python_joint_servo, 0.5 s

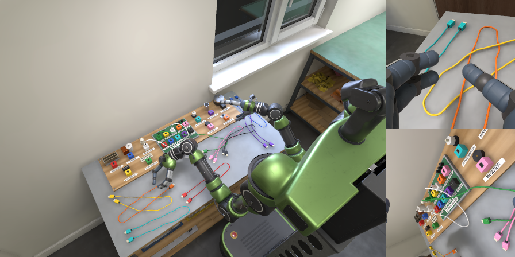R joints -7 -3 136 40 -49 143, 562 -69 1025, 69 37 -62, -44 -46 -77, 126, tips 0 -75 145, 12 74 146, -12 74 146. L joints 4 8 109 -55 -87 152, 461 452 923, -42 80 -43, 90 35 -24, 24, tips 0 21 145, 12 -20 146, -12 -20 146. Torso joints 537. Base. Camera -47 570 1995, 51 -33 -79, -56 -83 -2
right.servo_j([-0.116, -0.044, 2.368, 0.697, -0.861, 2.496])
right.gripper.move(0.126)
right.move_thumb(0.000, -0.075, 0.145)
right.move_index(0.012, 0.074, 0.146)
right.move_middle(-0.012, 0.074, 0.146)
left.servo_j([0.065, 0.138, 1.910, -0.961, -1.515, 2.652])
left.gripper.move(0.024)
left.move_thumb(0.000, 0.021, 0.145)
left.move_index(0.012, -0.020, 0.146)
left.move_middle(-0.012, -0.020, 0.146)
torso.move(0.537)
base.move(0.000, 0.000, 0.000)

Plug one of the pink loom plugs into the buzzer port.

right.servo_j([-0.119, -0.045, 2.369, 0.694, -0.860, 2.498])
right.move_middle(-0.012, 0.074, 0.147)
left.servo_j([0.067, 0.137, 1.911, -0.960, -1.513, 2.652])
left.move_index(0.012, -0.021, 0.147)
left.move_middle(-0.012, -0.019, 0.147)
base.move(0.001, -0.153, -0.001)
